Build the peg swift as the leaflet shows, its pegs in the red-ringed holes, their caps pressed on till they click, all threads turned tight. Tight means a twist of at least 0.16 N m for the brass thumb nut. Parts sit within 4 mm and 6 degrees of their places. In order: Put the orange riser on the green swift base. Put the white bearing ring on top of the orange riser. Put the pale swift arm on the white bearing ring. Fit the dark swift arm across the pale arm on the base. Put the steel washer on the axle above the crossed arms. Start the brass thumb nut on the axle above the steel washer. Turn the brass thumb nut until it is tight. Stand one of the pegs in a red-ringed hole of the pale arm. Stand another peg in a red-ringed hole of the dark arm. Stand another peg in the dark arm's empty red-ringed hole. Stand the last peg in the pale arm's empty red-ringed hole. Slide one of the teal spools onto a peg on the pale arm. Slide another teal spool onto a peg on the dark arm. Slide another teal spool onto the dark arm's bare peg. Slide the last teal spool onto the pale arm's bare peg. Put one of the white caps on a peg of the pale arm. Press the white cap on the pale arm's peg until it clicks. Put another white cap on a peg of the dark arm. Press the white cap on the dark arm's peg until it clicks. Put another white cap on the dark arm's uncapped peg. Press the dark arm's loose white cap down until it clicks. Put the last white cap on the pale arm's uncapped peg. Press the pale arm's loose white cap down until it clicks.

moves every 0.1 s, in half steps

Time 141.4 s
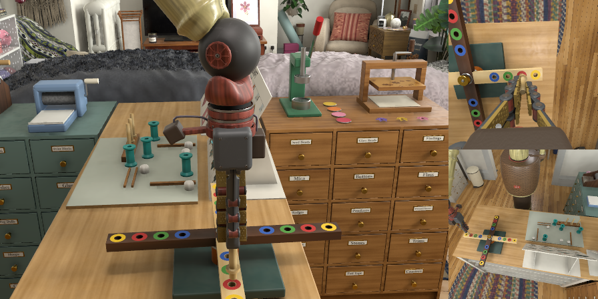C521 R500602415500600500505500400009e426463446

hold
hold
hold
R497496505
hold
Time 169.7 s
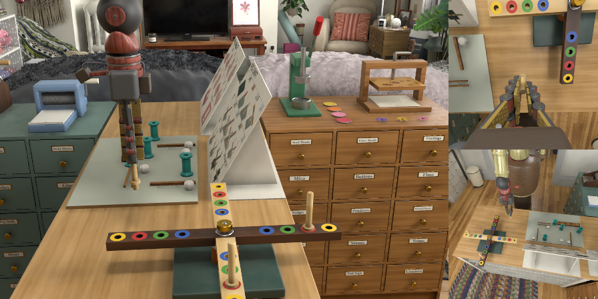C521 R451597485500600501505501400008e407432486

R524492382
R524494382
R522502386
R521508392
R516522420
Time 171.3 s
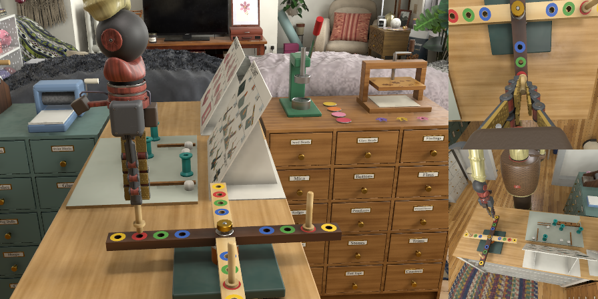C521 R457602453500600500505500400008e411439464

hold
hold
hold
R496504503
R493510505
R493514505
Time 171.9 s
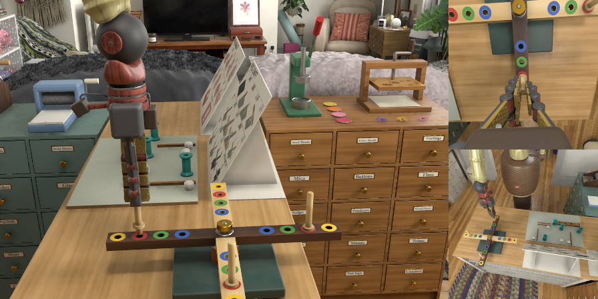C521 R457604453500600500505500400008e412440465

R496514503499500497500
R495514502501500494500
R490516502501500489500
R489516499500500491500
R494518499500500496500
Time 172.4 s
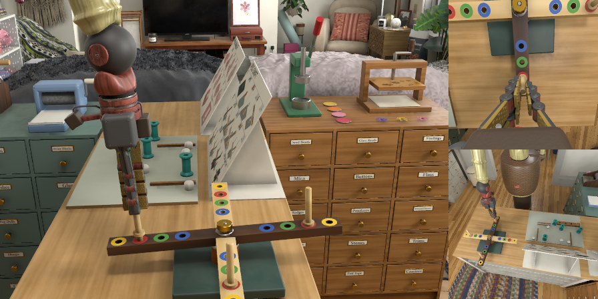C521 R456608454505600500505500400008e412442464

R496520500501500498500
R497524501
R496522500
R495520502499500497500
R495518502
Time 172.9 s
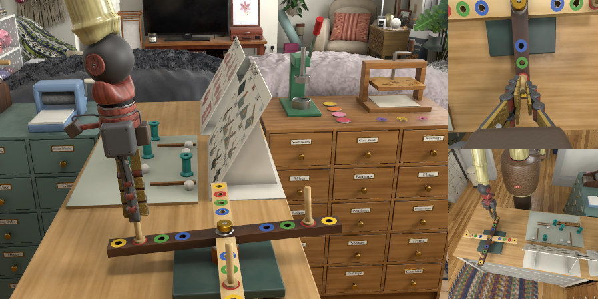C521 R456612453507600500505500400008e413445463

R495514502
R495514502
hold
hold
R496508500
R497502501501500503500
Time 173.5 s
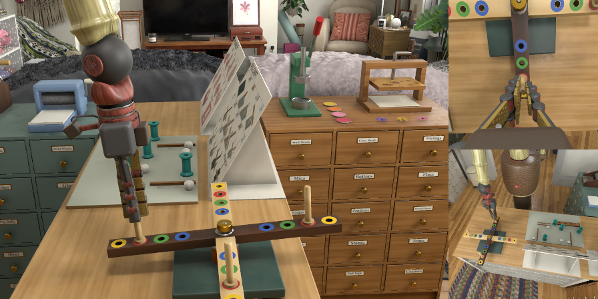C521 R456612453508600500505500400008e413445463

R497498501500500504500
R500494500500500504500
R502488501501500507500
R504482502499500511515
R504484502
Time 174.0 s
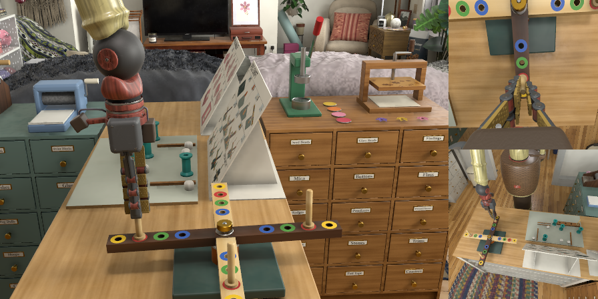C521 R457609454501600500505500400008e414444464

hold
hold
hold
hold
hold
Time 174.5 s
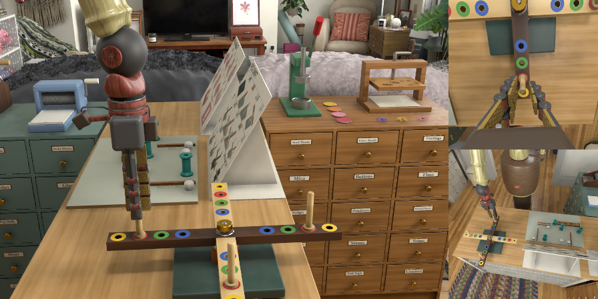C521 R457609454501600500505500400024e414444464

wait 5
R496498500
hold
R496496500
R497496501
hold
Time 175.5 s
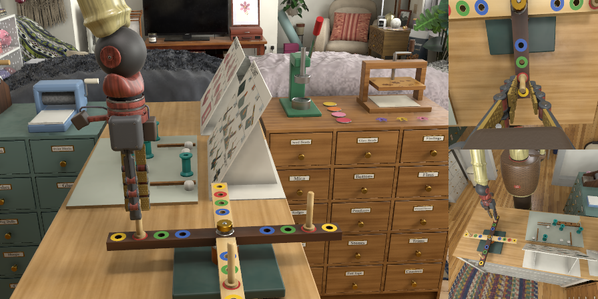C521 R457609454501600500505500400024e414443464

hold
R497470501
R497442501
R500416504
R495412515
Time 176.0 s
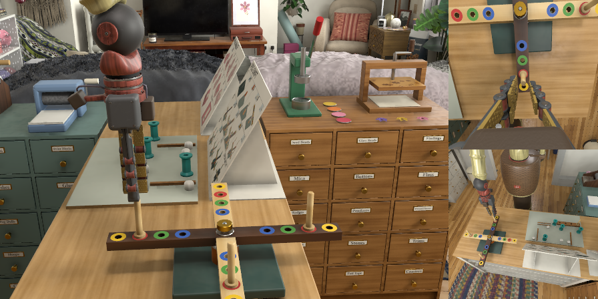C521 R456600454501600500505500400024e409436465

R491422545
R484444577501500503503
R480470602
R479486613
R476498618
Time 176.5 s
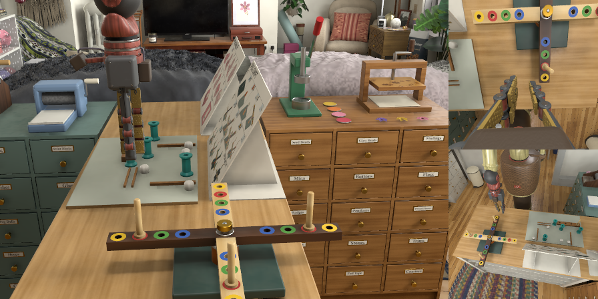C521 R453588476500600500505500400024e402426478

R474504617
R475508615
R475508615
R478508614503500499500
R475508615
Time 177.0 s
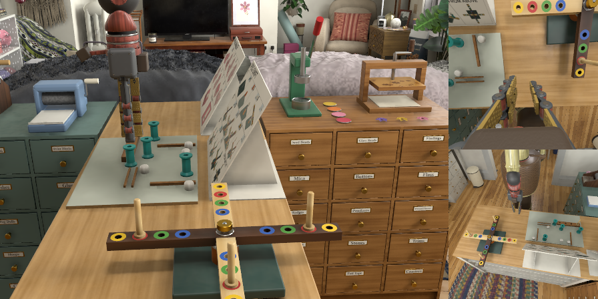C521 R447590505500600499505499400027e401426495

R475510615
R475508615
R476510613
R476508613
R476508613
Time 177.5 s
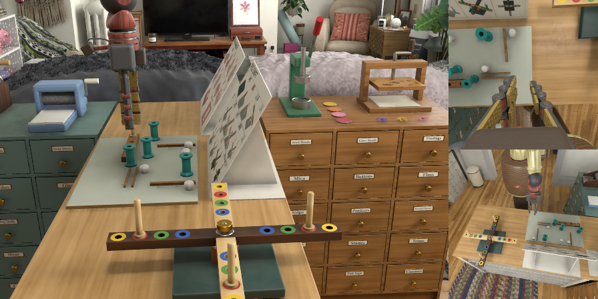C521 R442593534500600499505499400027e398429513

R475508615
R477508616
R477508616
R478508614
R476508613
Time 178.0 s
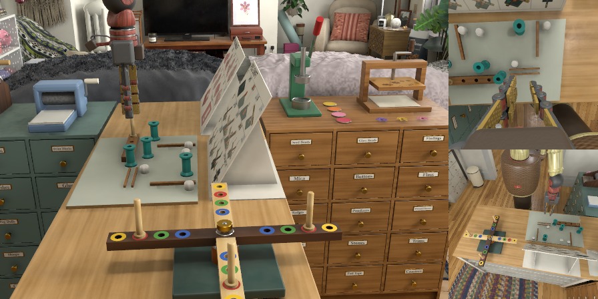C521 R436596563500600499505499400027e395434530

R475508615
R475508615
R477508616
R476508613
R476506613
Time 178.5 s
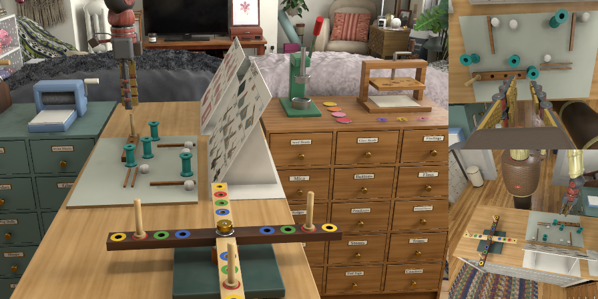C521 R431599593500600499505499400027e390441547

R476506613
R478506614
R477508612
R478514610
R477524603
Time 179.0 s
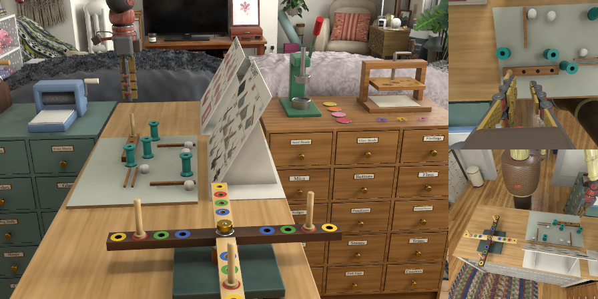C521 R425602622500600499505499400027e385452562

R484532577
R489536544
R495524515
Re512518513
hold
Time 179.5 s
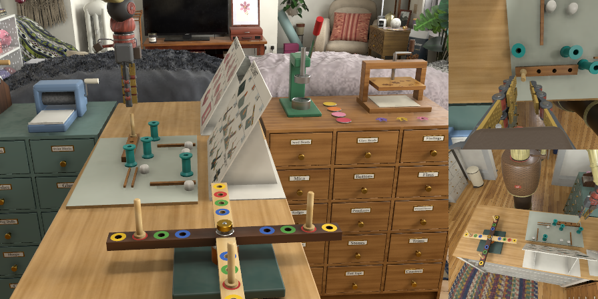C521 R424609631500600500505500400027e384462569

R500494496502500501500
R497498496
hold
R498508499
R499528497
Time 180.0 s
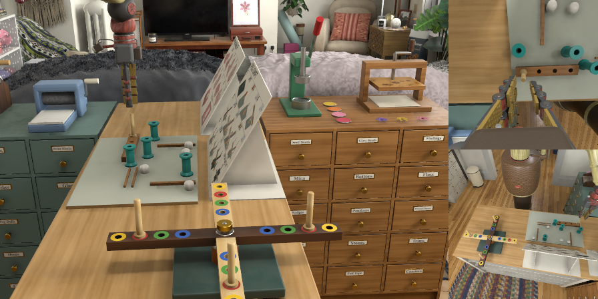C521 R424609631500600500505500400027e385462569

R498546495
R497556496
R498550499501500498473
R497540496
R498522499
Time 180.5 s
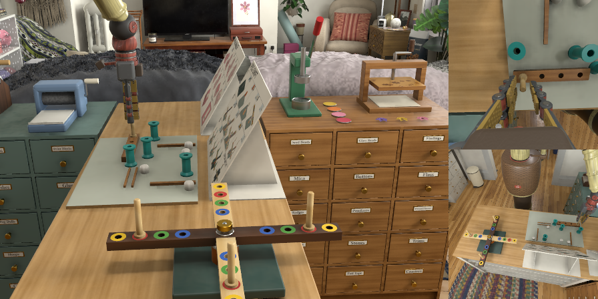C521 R424623630500600500505500400026e386472571

hold
hold
hold
R497496496
hold
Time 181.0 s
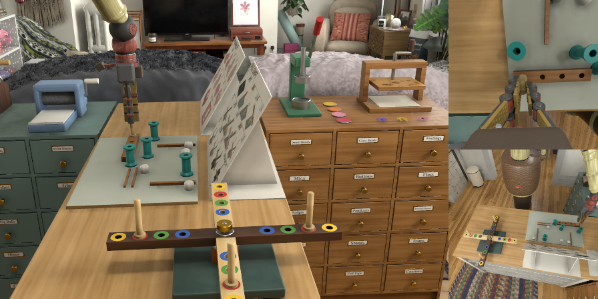C521 R424623630500600500505500400009e387473572

hold
hold
hold
hold
R498494495
hold
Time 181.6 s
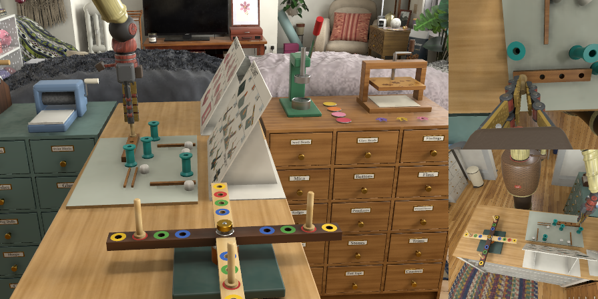C521 R424623630500600500505500400009e387473572

hold
hold
hold
R498478499
R499460497
R503440490
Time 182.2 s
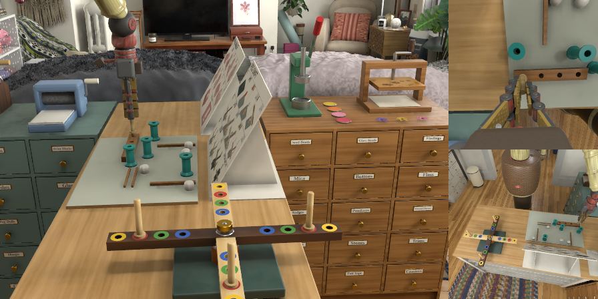C521 R424619630500600500505500400009e386470571

R507434477
R522434453
R536442429
R546458409
R550470402
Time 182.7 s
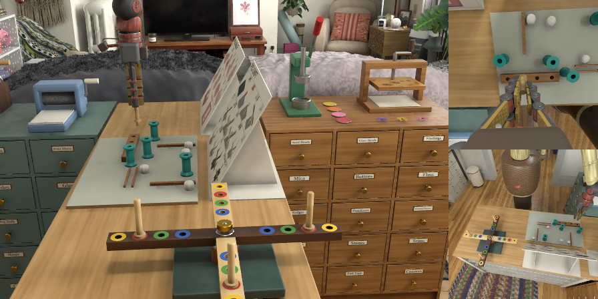C521 R432605614500600501505501400009e389455561

R552482398
R552486398
R550488397
R552488398
R550488397
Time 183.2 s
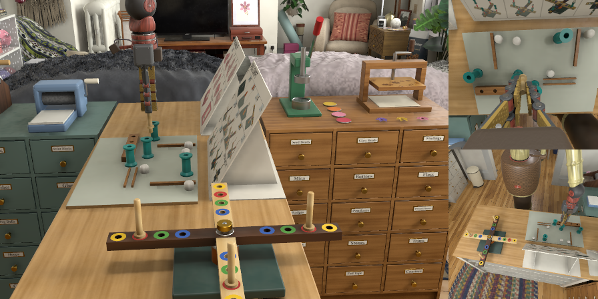C521 R445603589500600501505501400009e398448547

R550490397
R553488399
R552490398
R552488398
R552488398
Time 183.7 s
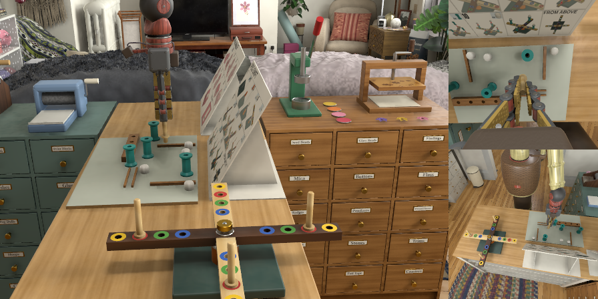C521 R459601564500600501505501400009e406445532

R550488397
R550490397
R552488398
R552488398
R552488398
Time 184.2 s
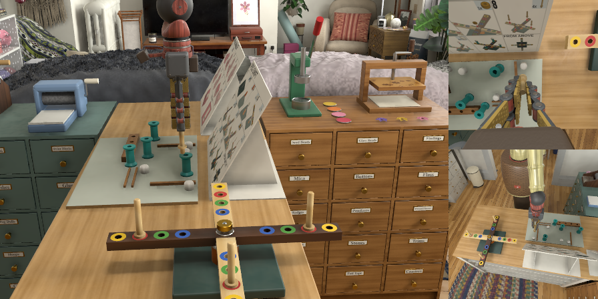C521 R472599538500600501505501400009e413443517

R552490398
R552488398
R552488398
R552488398
R551490400
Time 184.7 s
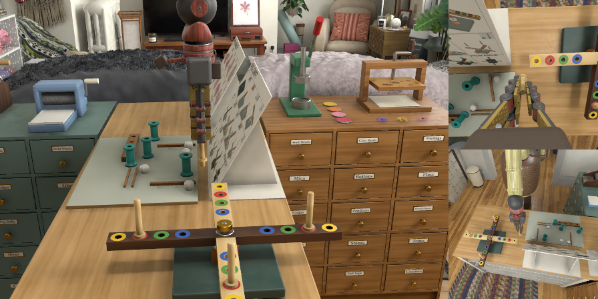C521 R486597513500600501505501400009e420445502

R550498402
R546508409
R533522431
R520528461
R505520485
